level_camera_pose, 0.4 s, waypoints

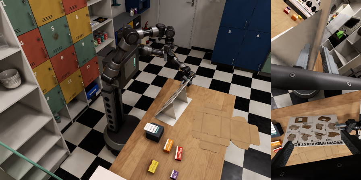R 239 796 1378, 0 100 0, 44 0 90, 110. L 416 1171 1446, -58 -1 -81, -70 -50 50, 28. Base. Camera 1305, -2 64 77, 100 3 0
R560699594500600500544500590110 L604793611442499419430450550028 B500500500

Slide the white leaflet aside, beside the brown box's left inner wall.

L604793612442500419429450550009
